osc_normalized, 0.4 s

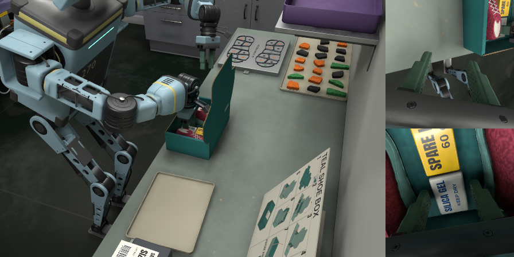R 484 -1 818, -1 1 -100, -1 -100 -1, 56. L 476 242 961, 8 -41 -91, -31 -88 37, 50. Base. Camera 904 -1005 1751, -28 70 -65, 94 35 -3

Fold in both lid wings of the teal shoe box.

[0.002, 0.000, 0.098, 0.000, 0.000, 0.000, -0.02, 0.000, 0.000, 0.000, 0.000, 0.000, 0.000, 0.10, 0.000, 0.000, 0.000]
